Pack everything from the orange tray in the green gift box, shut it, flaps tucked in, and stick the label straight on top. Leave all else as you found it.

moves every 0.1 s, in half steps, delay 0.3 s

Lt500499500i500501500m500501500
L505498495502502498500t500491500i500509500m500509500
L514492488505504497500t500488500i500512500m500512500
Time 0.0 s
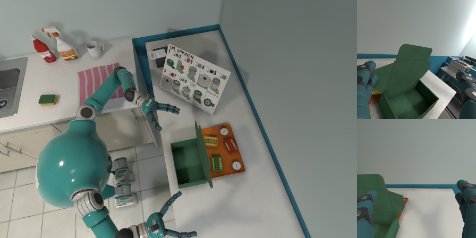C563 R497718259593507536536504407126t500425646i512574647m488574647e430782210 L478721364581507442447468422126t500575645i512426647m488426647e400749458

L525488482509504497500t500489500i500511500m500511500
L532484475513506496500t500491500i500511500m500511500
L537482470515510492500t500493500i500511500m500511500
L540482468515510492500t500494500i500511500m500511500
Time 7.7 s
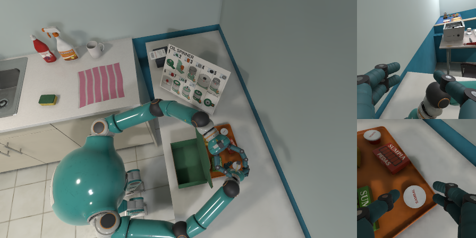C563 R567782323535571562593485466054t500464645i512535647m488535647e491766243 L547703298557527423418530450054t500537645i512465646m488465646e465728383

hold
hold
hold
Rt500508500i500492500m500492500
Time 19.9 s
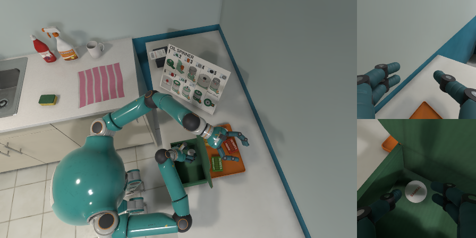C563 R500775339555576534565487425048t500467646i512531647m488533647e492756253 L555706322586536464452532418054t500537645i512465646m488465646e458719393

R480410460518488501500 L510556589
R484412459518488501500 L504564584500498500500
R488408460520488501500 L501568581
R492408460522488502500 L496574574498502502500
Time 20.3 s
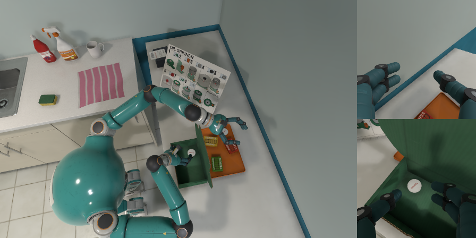C563 R495756331552572546570495428048t500467646i512532646m488532647e492750244 L559716343589536472460532414054t500537645i512465646m488465646e454726406

R496408461522488502500 L493578570497502506500
R500410464520488501500 L490582561499504508500
R502410462520488499500 L487588555499506508500
R506410463520488499500 L482592548500506512500
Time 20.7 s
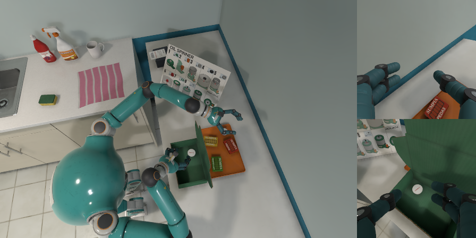C563 R492735323546564561576507435048t500467646i512532646m488532647e491746234 L559732360589536471459531414054t500537645i512465646m488465646e447735419

R510410461520488501500 L479594541501506516500
R514410462518490501500 L478592533502506523500e483518517
R516414466514492500500 L479592527504506527500e495512507
R517430472508494499500 L485574518505504531500e507504495
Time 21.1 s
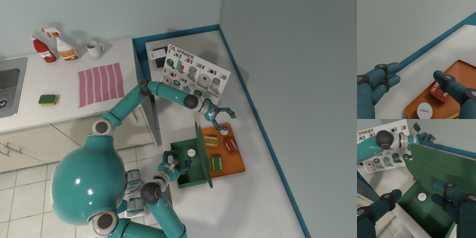C563 R493715315540553575582517445048t500467646i512532646m488532647e489742228 L555752372584543468454528416054t500537645i512465646m488465646e441742426

R513450480504498499500 L491556507507502534500
R508474489 L496536499507502530500
L500518498507500521500
L500506500504500511500
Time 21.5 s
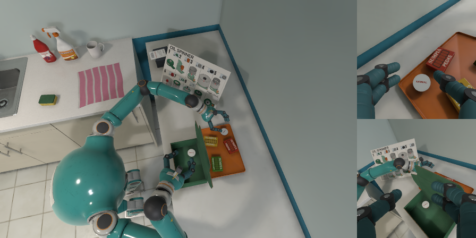C563 R496698308535547581585521451048t500467646i512532646m488532647e488736228 L551770377572560466446519418054t500537645i512465646m488465646e442744426

L500502500501500504500
hold
hold
L513514492
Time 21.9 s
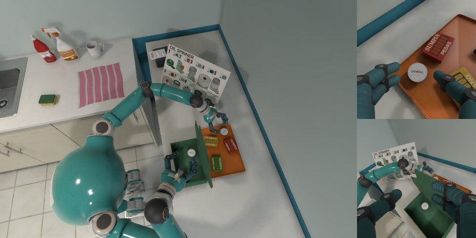C563 R497696307536546581584521451048t500467646i512532646m488532647e488735228 L551774377563571468443515419054t500537645i512465646m488465646e445743423

L527530486
L526542488
L520542491
L511538496
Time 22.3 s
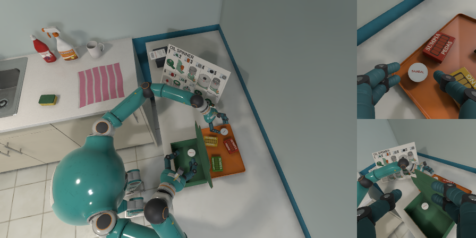C563 R496696307536546581584521451048t500467646i512532646m488532647e488735228 L553776376563571468443515419054t500537645i512465646m488465646e447745420

L502530498
L500516500
hold
hold
